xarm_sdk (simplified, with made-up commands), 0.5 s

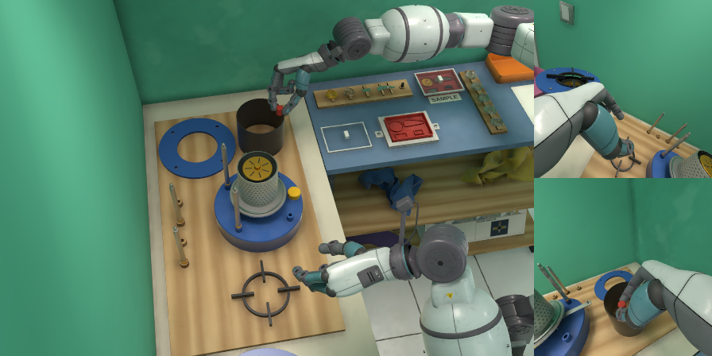R 752 -534 965, 34 54 -77, 85 -53 0, 1, tips 21 44 153, 24 76 154, 9 55 79. L 735 -14 1078, 49 -59 -65, -77 -64 0, 31, tips 21 -23 153, 22 -94 155, 9 -55 93. Base. Camera 852 490 2049, -3 -59 -81, -100 7 -1
right.set_servo_cartesian([752.1, -534.0, 964.6, 179.9, -39.7, 57.9])
right.set_gripper_position(9)
right.move_thumb(21.0, 43.8, 152.6)
right.move_index(23.8, 75.7, 154.1)
right.move_middle(8.9, 55.2, 78.7)
left.set_servo_cartesian([734.7, -14.0, 1078.2, -179.9, -49.8, -50.5])
left.set_gripper_position(224)
left.move_thumb(21.2, -22.6, 153.4)
left.move_index(21.8, -93.9, 155.2)
left.move_middle(8.7, -54.7, 92.8)
base.move(0.0, 0.0, 0.0)

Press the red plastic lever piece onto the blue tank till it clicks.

right.set_servo_cartesian([827.4, -444.7, 952.4, 180.3, -40.0, 61.0])
right.set_gripper_position(0)
right.move_thumb(23.4, 61.7, 146.4)
right.move_index(26.9, 57.1, 147.6)
right.move_middle(8.9, 55.3, 78.6)
left.set_servo_cartesian([734.4, -13.8, 1078.5, -179.9, -49.9, -50.5])
left.set_gripper_position(223)
left.move_thumb(21.4, -22.3, 153.4)
left.move_index(21.8, -94.1, 155.2)
left.move_middle(8.6, -54.7, 92.9)
